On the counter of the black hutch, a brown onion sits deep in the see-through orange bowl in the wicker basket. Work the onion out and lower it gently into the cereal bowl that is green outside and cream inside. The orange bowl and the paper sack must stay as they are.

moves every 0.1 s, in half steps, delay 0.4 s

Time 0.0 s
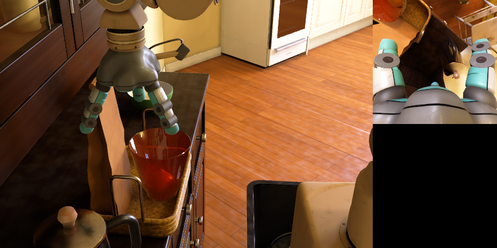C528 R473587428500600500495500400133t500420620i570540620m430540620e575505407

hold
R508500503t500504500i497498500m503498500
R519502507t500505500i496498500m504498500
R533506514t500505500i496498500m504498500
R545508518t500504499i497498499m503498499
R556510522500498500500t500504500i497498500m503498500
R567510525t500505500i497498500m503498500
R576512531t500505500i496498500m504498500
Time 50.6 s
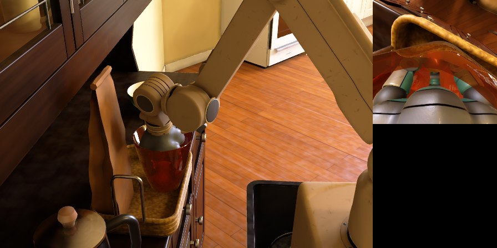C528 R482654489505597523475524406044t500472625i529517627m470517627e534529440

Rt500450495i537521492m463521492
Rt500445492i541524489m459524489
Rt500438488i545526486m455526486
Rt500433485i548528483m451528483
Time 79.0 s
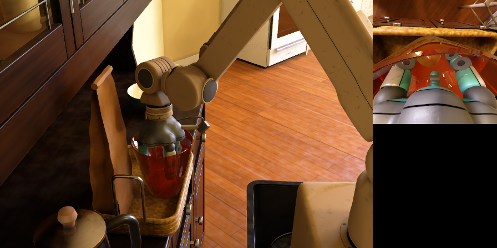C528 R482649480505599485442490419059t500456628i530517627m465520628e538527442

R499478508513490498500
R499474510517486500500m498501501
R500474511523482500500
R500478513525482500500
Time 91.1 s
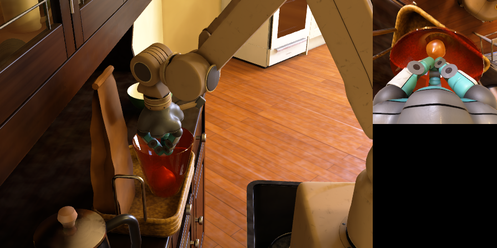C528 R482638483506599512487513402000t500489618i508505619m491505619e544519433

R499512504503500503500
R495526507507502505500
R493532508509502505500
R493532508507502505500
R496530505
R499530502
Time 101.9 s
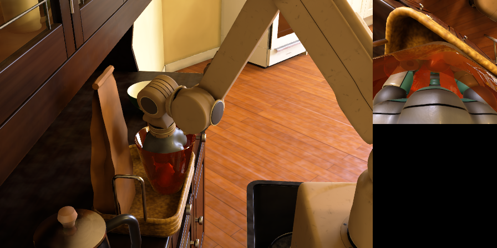C528 R483654487503597522484523404047t500472625i532519628m468519628e535528439

R499528508t500472502i514508500m486508500
R499524508t500500501i484491496m515491496
Rt500518494i483490495m517490495
R499528508t500519494
R499528508i482490495m518490495
Rt500516492i477487492m523487492
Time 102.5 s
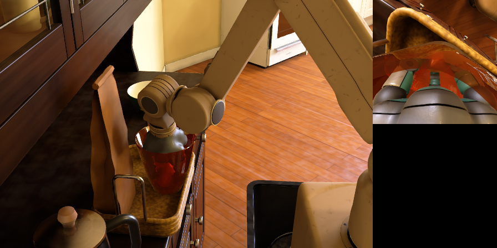C528 R483654487503597523484523404048t500471625i532519628m468518628e535528439

Rt500519489i472484488m528484488
Rt500521488i469482486m530483486
hold
R497528508513500498500
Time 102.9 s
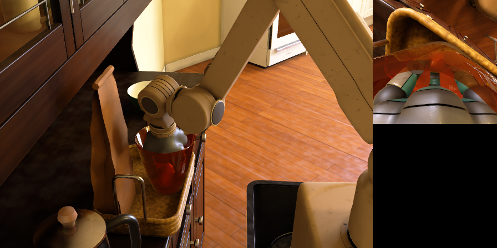C528 R483654487503597523484523404044t500475625i532518628m469518628e535528439

hold
R498520506508500501500
R499510502502500501500
R500504500
R499500502
R500498500
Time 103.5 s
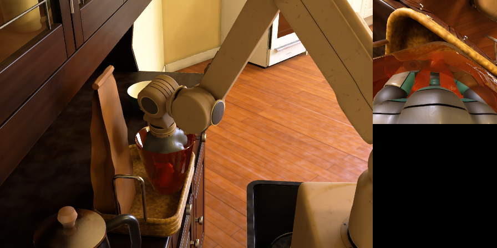C528 R483654487503597522484523404044t500475625i531518628m469518628e535528439

R500498500
R500496500
R500494500502500501500t500518491i474485489m526485489
R500494500
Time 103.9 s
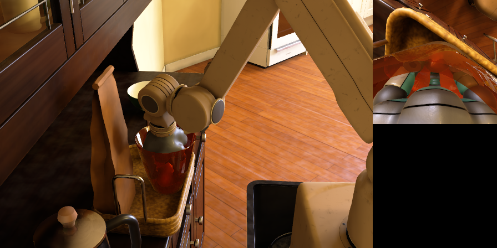C528 R483654487503598522484522404043t500476625i531518627m469518628e536527439

R502494501
Rt500516492i477487491m522487491
R500498500
Ri482490493
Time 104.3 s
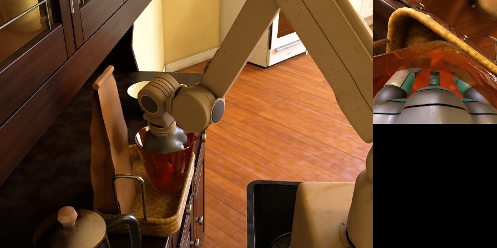C528 R483653487503597523484523404042t500476624i531518627m470517627e536527438

hold
Rt500510495i486492495m517490494
R500500500500500500500t500504498i495497498m507496498
R499496497t500499500i501500500m499500500
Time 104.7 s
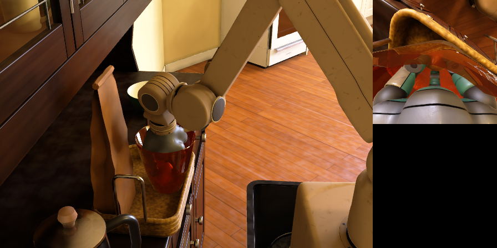C528 R483653487503597523484523404036t500479623i527515627m471517627e536526438

R499494497m499500499
R499494497500500500500t500499500i504502499m497502498
R501496498500502500500i504502498m496502499
R500498500500508500500t500497499i505503496m495503497
R500500500500514500500t500494498i508505495m495503495
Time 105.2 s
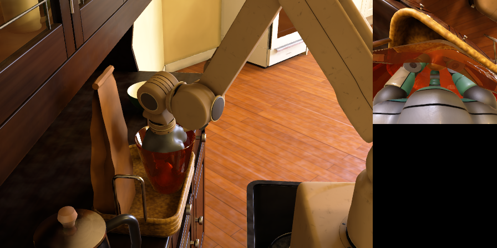C528 R483652486503597522484522404038t500478624i527515627m470517627e537526438

R500500500500516500500t500490498i510506494m493504495
R501504498502518501500t500483499i512507492m490506494
R500508500502520501500t500480500i517510493m486508493
R500510500500514500500t500477501i524514498m481511496
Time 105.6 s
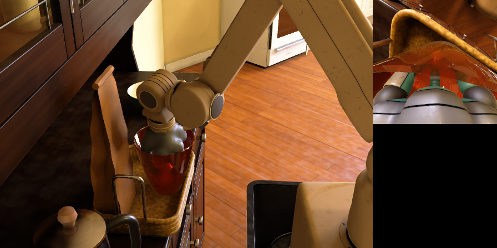C528 R483651486505598521480522405030t500482620i525514624m475515624e537526438

Rt500472505i529517504m474515501
Rt500466509i533519507m469518506
Rt500462510i536521508m464521508
Rt500482510i517510513m481511514
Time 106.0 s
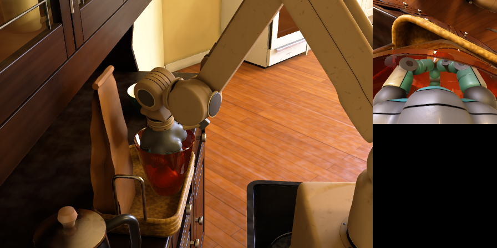C528 R483650486507597521469522408006t500489609i512507606m487507609e537525437

Rt500478513i521512515m478513515
Rt500461517i530518517m468518516
Rt500445513i543525513m458524511
Rt500439507i550529507m451528505
Rt500442501i548528501m456525502
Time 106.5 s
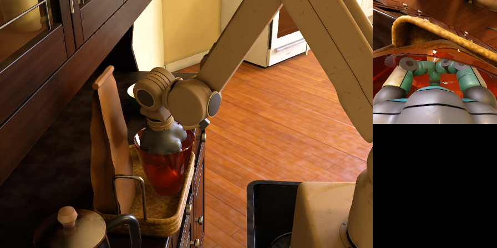C528 R483650486507597521469522408009t500488611i514508611m485509613e537525437

Rm460523498
Rt500446492i544525489m457525491
Rt500440486i547527483m455526485
Rt500434481i550529478m452528480
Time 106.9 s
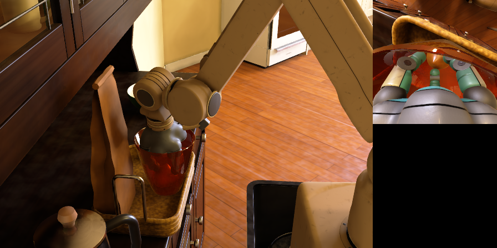C528 R483650486507597522469523408048t500468625i531518627m469518627e537525437

Rt500429476i554531473m449530475
R501516504t500458497i533519493m472516494
R501522504t500498501i498499500m506497499
R501526504502500501500t500520495i476486494m524486494
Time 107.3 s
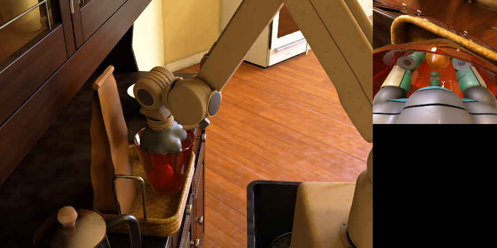C528 R483650486507598521468522408057t500467625i535520628m463521628e537525437

R500530506t500521494i475486493m525486493
R501520504t500520494m518490494
Rt500511496i487492496m511493496
Rt500509495i482489493m516491494
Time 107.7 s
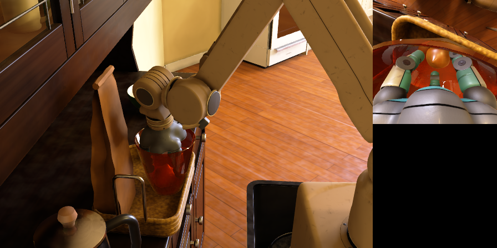C528 R483651486508597521468522408049t500469626i533519628m468518628e536526437

R501512503t500510494i480488492m518489493
hold
Rt500509495i482490493m516490494
Rt500498500i492495497m508495497
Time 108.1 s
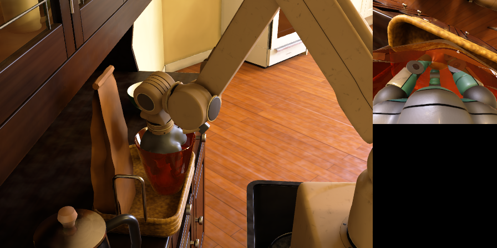C528 R483652486507597521468522408033t500482623i528516627m474515627e536527438

Rt500474505i512507501m487507501
Rt500452502i532518498m469518499
Rt500445496i540523493m459523494
Rt500454495m466520494
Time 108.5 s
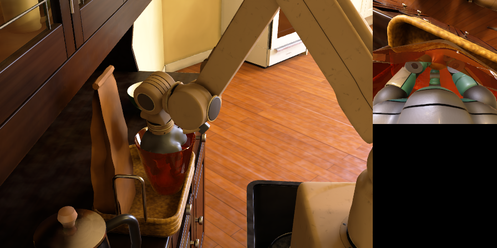C528 R483652486507597521468522408033t500481623i527516627m474515627e536527438

Rt500456496
Rt500450493i539523490m461523491
Rt500442488i543525487m458524488
Rt500436482i547527483m454527484
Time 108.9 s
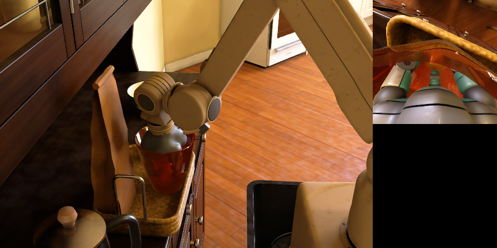C528 R483653486507598521468522408053t500467625i534519628m467519628e535527438

Rt500434481i550529480m451529481
R501510503t500464499i528516496m472516496
R501516503t500500501i498499500m503498500
R499522502t500520494i479488493m521488493
R499522497t500521494i479488493m521488493
R496516492t500519494i485491495m515491495
R494514485t500515493i480489493m519489493
R494514481t500516491i478487491m522488491
R492516480
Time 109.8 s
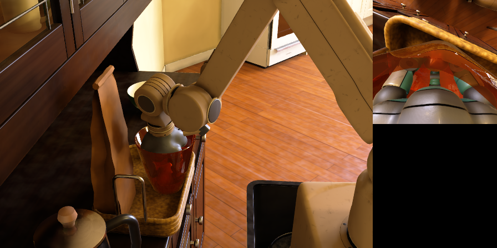C528 R483654486507598520468521408043t500474625i530518627m470517627e535528439

R493516483
R494516487
R493516489
hold
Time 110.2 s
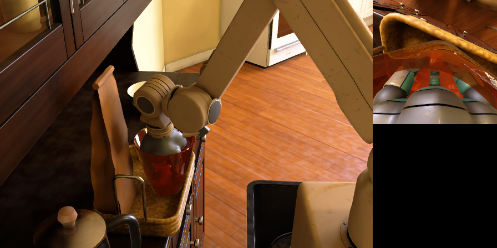C528 R483654483507598520468521408042t500474625i530517627m471517627e534527438

hold
hold
Rt500513494i481489493m518490493
Rt500503499i490494497m509495497
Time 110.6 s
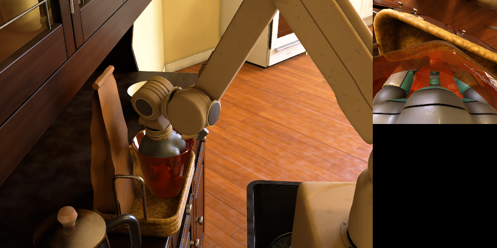C528 R482654482507598520468521408042t500474624i530517627m471517627e534527437

Rt500483503i512507501m487507501
Rt500459500i530517497m469518497
Rt500453496i535520494m464521494
Rt500453495
Rt500452494i535520493m466520493
Rt500445491i539523491m461522491
Rt500441488i543525488m457525488
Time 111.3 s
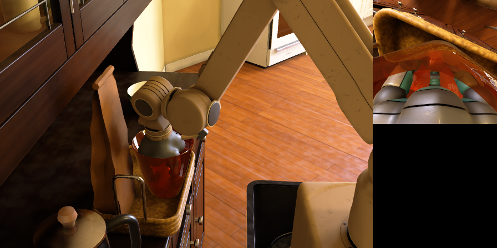C528 R482654482507598520468521408049t500469626i532518628m468519628e534527437

Rt500435483i547527485m453527485
Rt500431479i550529481m450529481
R497516501t500465499i521512498m478513498
R500518506509500499500t500496501i489494497m508495498
R500522511510500497500t500518495i484491495m520488493
R500526511510500497500t500521494i483490495
R500526511i483490495m517490495
Rt500518491i477487492m522487492
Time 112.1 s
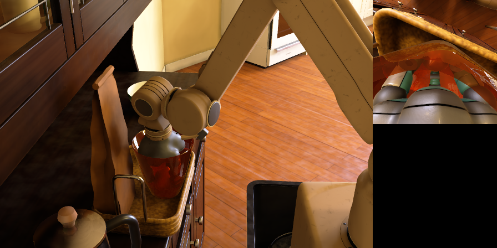C528 R482654482506598520468521407049t500469626i532518628m468519628e534527437

Rt500520488i472484488m527485488
Rt500522487i470483486m529483486
hold
Rt500517491i476486490m523487490
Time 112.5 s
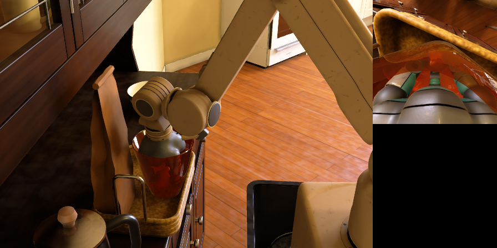C528 R482654482506598520468521408044t500473626i531518628m470517627e534528437

Rt500505498i485491496m513492496
Rt500479502i510506500m489506500
Rt500461500i528516497m471517497
Rt500450495i538522492m462522492
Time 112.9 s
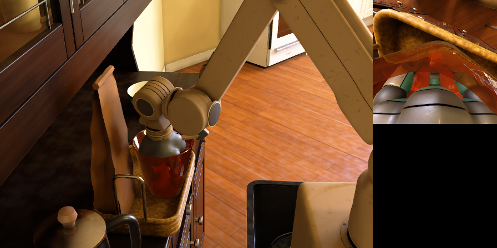C528 R482655482506598519468520407045t500472625i531518628m469518628e534528438

Rt500452495
Rt500448494i539523491m460523491
Rt500443491i543525488m455526488
Rt500437487i547527485m451528485
Rt500433483i550529482m447531481
Rt500438487i545526486m452528486
R500524506512500496500t500486501i504503500m495503500
R501524509t500518492i477487492m521488492
R500526511514500496500t500519491i477486491m522487491
R500530511t500518492
hold
R499530508
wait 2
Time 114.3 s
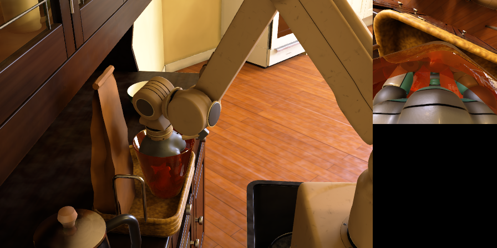C528 R483655482507598520468521408045t500473625i531518628m470518627e534528438

R499532508511500491500
R499532508510502489500
R499532508510502489500
hold
R499532508513498498500
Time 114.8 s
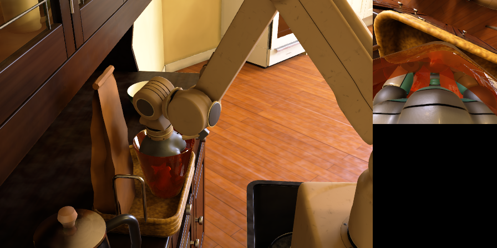C528 R483655483507598519468521408045t500473625i531518628m470518627e534528438

R499532508515496505500
R499532508516496503500
hold
R499534510509502493500
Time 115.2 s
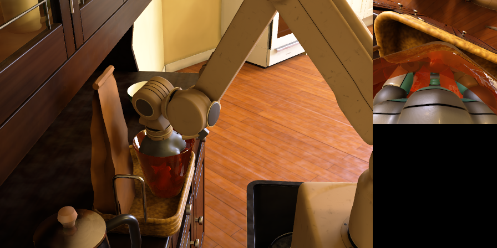C528 R483655483506598520468521408045t500473625i532518628m470517627e534528438

R499534510507504486500
R499532508508502488500
hold
R499534508513498500500
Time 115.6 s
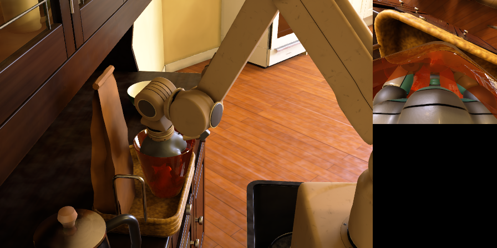C528 R483655483507598520468521408044t500473625i532518628m470517627e534528438

R499532508515496505500
R497532508516498503500
hold
R497534508511500498500
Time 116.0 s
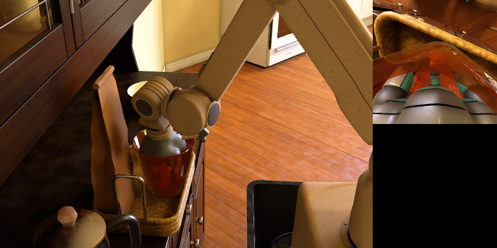C528 R483655483505598520468521408045t500474625i532518628m470517627e534528438

R497534508510502495500
R499532508512502496500
hold
R497532508
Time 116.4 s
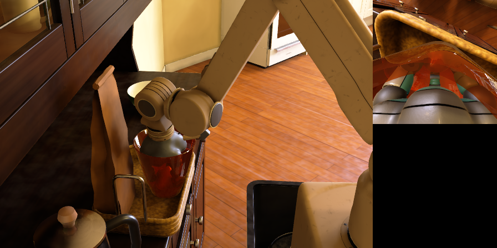C528 R483655483506598520469521407045t500474625i532518628m470517627e534528438

R497532508512500496500
hold
Rt500514494i479488493m519489493
Rt500507497i485491496m513492496
Rt500484502i505503500m493504500
Rt500460500i524514498m475515498
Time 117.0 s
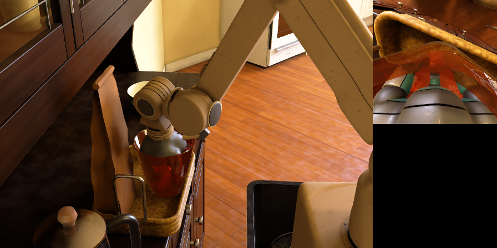C528 R483655483506598519468520408045t500473625i532518628m470518627e534528438

Rt500448495i534520494m465520494
Rt500450496i538522492
Rt500449495
Rt500444491i543525488m460523491
Rt500438487i546527485m455526488
Rt500433484i550529482m451528485
Rt500427478i553531478m447530481
Rt500464500i522513498m475515498
R499530510515500494500t500507497i485491495m514492495
R499528510t500523489i471483487m527484487
Rt500523488i470483486m529484486
R499530510
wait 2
R498522506509500499500
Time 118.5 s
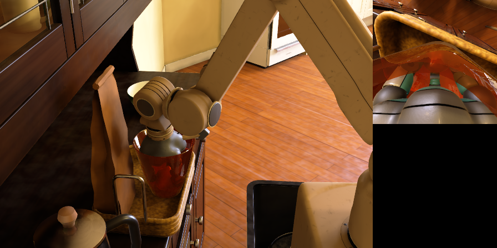C528 R483655483507598520468521408044t500473625i531518627m470518627e534528438

R499516502504500501500
R500510500504500499500
R500506500
R499504502
R499500502
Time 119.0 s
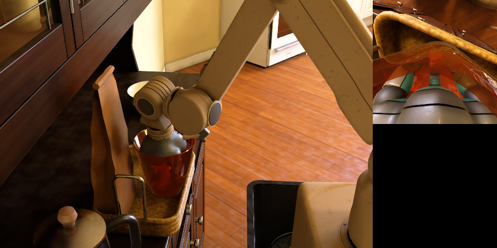C528 R483655483506598518468519407044t500473625i531518627m470517627e534528438

hold
R500500500
R500498500
hold
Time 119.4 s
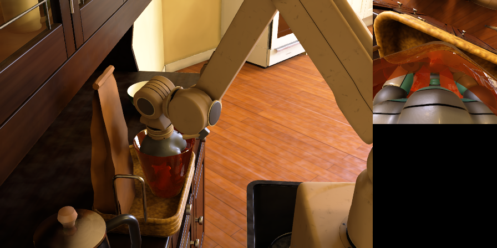C528 R483654483506598519468520407044t500473625i530518627m470517627e534527438

hold
R502498501
R502496501
hold
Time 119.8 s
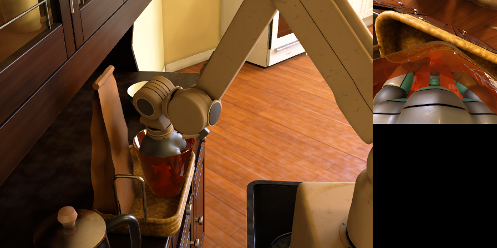C528 R483654483507598520468521408043t500474625i530517627m470517627e535527437

R500498500500500500500
hold
hold
hold
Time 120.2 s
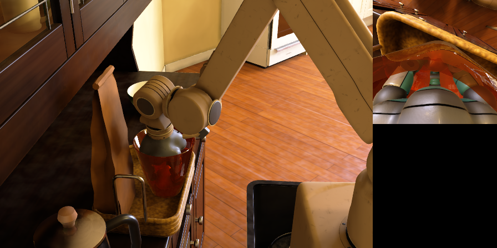C528 R483654483507598520468521408042t500474624i530517627m471517627e535527437

Rt500516493i478488491m521488491
Rt500500499i490495497m509495497
Rt500472502i516509500m483510500
Rt500455498i536521494m469518496
Rt500453497i540523492m463521494
Rt500454495i538522492
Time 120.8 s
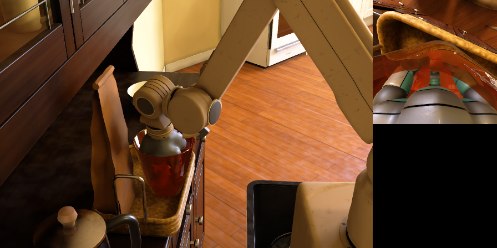C528 R483654483507598520468521408043t500473625i530517627m470517627e535527437

Rt500450492i539523490m457525493
Rt500450492i543525488m453527490
Rt500444488i546527485m449530486
Rt500437481i550529480m445532481
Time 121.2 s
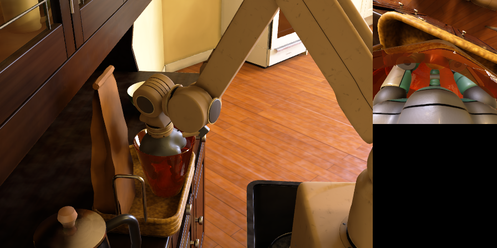C528 R483653483507598519468520407048t500466626i533519628m473516626e535526437

Rt500444487i545526485m454527485
R499518502502500501500t500489501i511506500m492505500
R497526501497500503500t500519496i483490496m520489495
R497532501t500522494i478487493m523487493
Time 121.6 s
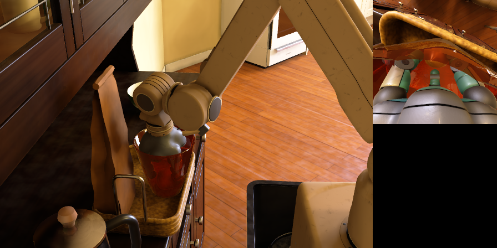C528 R483652483506598519468520407055t500464626i533519628m466520628e536526437

R497530503t500522494
R500520500t500516493
Rt500519491i477487491m520488492
Rt500522488i473484487m525485488
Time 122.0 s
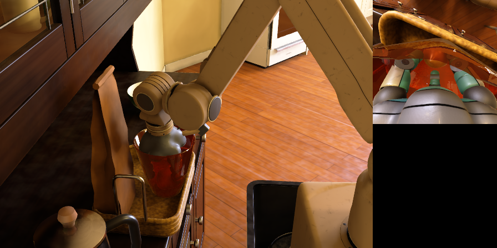C528 R483654483506598517468518407044t500470625i530517627m472516627e535527438

Ri472484486m526485487
Rt500518491i473484487m524486489
Rt500514494i478487491m519489492
R499520502t500497500i496498499m501499500
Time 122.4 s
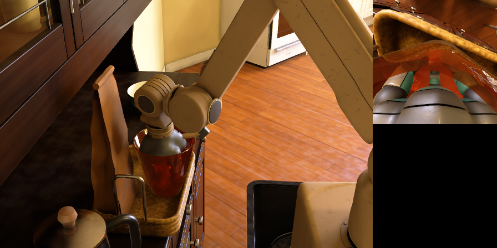C528 R483654483505598516468517407041t500471625i529517627m473515627e535527438

Rt500474502i521512500m476514501
Rt500456497i535520495m461522495
Rt500453495i539523492m460523492
hold
Rt500451493i542524489m455526490
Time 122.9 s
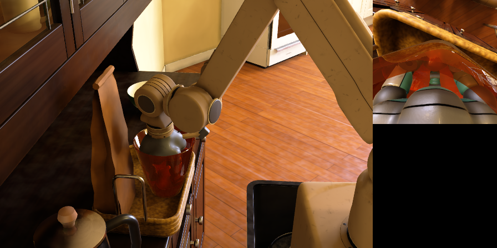C528 R483654483505599516468517407047t500468626i530518628m470517627e535527438

Rt500444489i546526486m449529487
Rt500440486i550529483m445532483
Rt500434481i553531479m441534478
R499520502502500501500t500452494i539522491m457525491
